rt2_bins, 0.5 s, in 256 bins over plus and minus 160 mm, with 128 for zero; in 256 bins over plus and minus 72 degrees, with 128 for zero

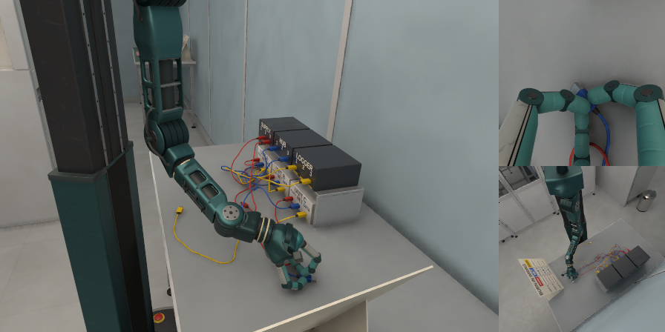R 439 -133 9, 60 -2 -80, -80 5 -60, 7, tips 0 1 129, 15 8 137, -15 9 137. Base. Camera 327 -772 596, -6 90 -42, 100 8 3

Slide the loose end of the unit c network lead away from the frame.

0 128 128 128 128 128 128 232 128 123 129 138 134 132 118 134 133 128 128 128
